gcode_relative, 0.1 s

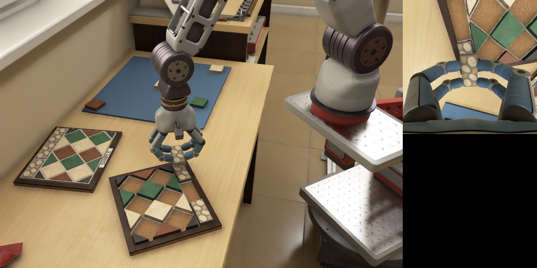R 793 -49 58, -1 0 -100, 96 -29 0, 24, tips 18 -21 130, 18 19 130, -18 20 130, -18 -20 130. Base. Camera 1085 645 670, -37 -72 -59, -89 46 0

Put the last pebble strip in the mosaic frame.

G91 G1 X2.2 Y21.0 Z-2.1 A-0.2 B0.0 C1.8 S9.4
